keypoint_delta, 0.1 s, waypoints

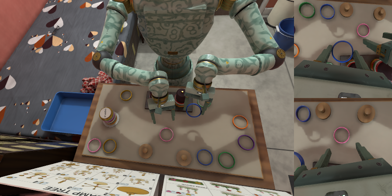R -9 702 256, 6 91 -40, -99 0 -14, 78. L 130 666 283, -15 90 -40, -94 0 35, 67. Base. Camera 785, -11 88 47, 99 12 0

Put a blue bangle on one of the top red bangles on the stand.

R510535449504497500504499496 L471460569504500503492500501 B500500500
